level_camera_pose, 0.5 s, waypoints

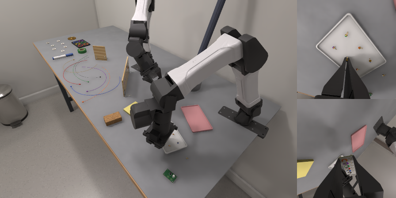R 58 431 601, 56 69 -46, 82 -53 19, 29. L 70 515 378, 0 100 0, 84 0 -54, 4. Camera 533, 1 65 76, 100 -1 0
R514608400556569454582447519029 L518629345500600500584500446004

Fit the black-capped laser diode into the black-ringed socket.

R514608400556570455582447519019 L517629344500600500584500446019
